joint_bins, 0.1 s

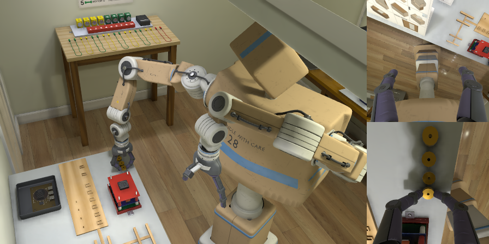R joints 56 82 -121 90 -25 -5 -60, 152 -568 839, 0 0 -100, -91 40 0, 19, tips 0 -17 146, 0 18 146. L joints 129 -12 -95 91 -75 38 -74, 284 -21 1233, 0 0 -100, 0 -100 0, 126, tips 0 75 146, 0 -74 147. Torso joints 663. Base. Camera 915 409 2095, -60 -50 -62, -67 74 5

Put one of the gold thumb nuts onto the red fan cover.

135 135 132 138 117 124 114 8 128 128 128 128 128 128 128 128 128 128 128 128 128 255 128 128 128 128 128 128 128 128 128 128
